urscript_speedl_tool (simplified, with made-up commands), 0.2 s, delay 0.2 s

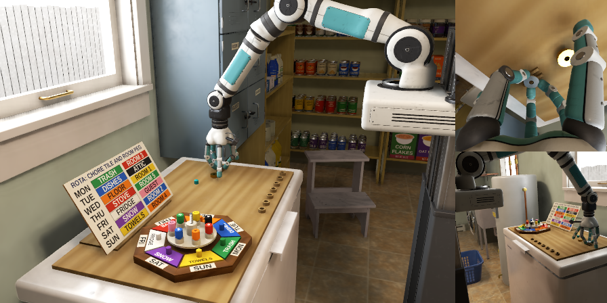R -32 534 1408, 0 100 0, -94 0 34, 22, tips 0 -17 147, 97 -31 142, 12 16 146, -12 16 146, -95 -31 142. Base. Camera 568, 0 32 95, 100 1 0

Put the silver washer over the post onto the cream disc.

speedl(in_tool([0.200, -0.032, -0.091, -0.01, 0.00, -0.92]), a=5)
rq_move(242)
set_thumb([0.000, 0.000, 0.000])
set_index([-0.021, 0.005, 0.010])
set_middle([0.000, 0.000, 0.000])
set_ring([0.000, 0.000, 0.000])
set_little([0.006, -0.001, 0.002])
set_base([0.000, 0.000, 0.00])
